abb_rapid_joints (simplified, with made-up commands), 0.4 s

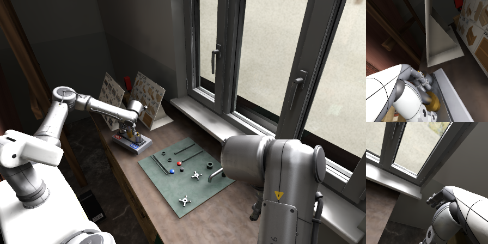R joints 86 109 -46 102 -89 98 -137, 455 -481 1223, 0 1 -100, 88 -48 0, 104, tips 9 -10 133, 25 112 135, 7 113 135, -11 113 131. L joints 86 76 -100 108 78 -97 154, 594 485 873, 2 0 -100, 24 -97 0, 50, tips 13 -18 134, 26 -83 136, 7 -84 136, -11 -44 71. Torso joints 621. Base. Camera 101 -566 1690, 55 61 -57, 71 -70 -5
T_ROB_R: MoveAbsJ [85.6,109.3,-45.6,101.9,-89.1,97.7,-136.7], v10, fine, tool0;
T_ROB_R: g_MoveTo 103.7;
T_ROB_R: Set_thumb [8.8,-10.0,133.1];
T_ROB_R: Set_index [24.9,112.2,134.9];
T_ROB_R: Set_middle [6.5,112.7,135.3];
T_ROB_R: Set_ring [-11.4,113.1,131.3];
T_ROB_L: MoveAbsJ [85.5,75.7,-99.7,108.1,77.5,-97.2,153.9], v10, fine, tool0;
T_ROB_L: g_MoveTo 49.9;
T_ROB_L: Set_thumb [13.2,-17.6,134.1];
T_ROB_L: Set_index [25.9,-83.1,135.6];
T_ROB_L: Set_middle [6.7,-84.1,135.9];
T_ROB_L: Set_ring [-10.9,-43.7,71.2];
Set_torso [621.0];
Set_base [0.0,0.0,0.0];

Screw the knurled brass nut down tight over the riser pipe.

T_ROB_R: MoveAbsJ [85.6,109.3,-45.6,101.9,-89.0,97.7,-136.8], v10, fine, tool0;
T_ROB_L: MoveAbsJ [85.8,74.6,-99.5,106.4,79.9,-98.8,155.0], v20, fine, tool0;
T_ROB_L: g_MoveTo 49.0;
T_ROB_L: Set_thumb [13.4,-18.6,134.1];
T_ROB_L: Set_index [25.9,-82.2,135.6];
T_ROB_L: Set_middle [6.7,-83.1,135.8];
T_ROB_L: Set_ring [-10.9,-43.5,70.9];
